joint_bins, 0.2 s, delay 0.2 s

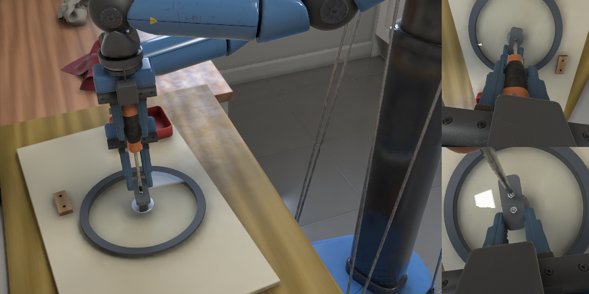R joints 17 8 79 35 -80 -82, 527 -219 64, 29 51 -81, 87 -49 0, 26. L joints -41 49 46 -1 -96 101, 545 -189 220, 0 2 -100, 86 -50 -1, 29. Torso joints 843. Base. Camera 972 492 801, -54 -57 -62, -72 69 -1

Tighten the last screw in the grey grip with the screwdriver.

128 128 128 128 128 128 0 128 128 126 128 130 125 53 128 128 128 128
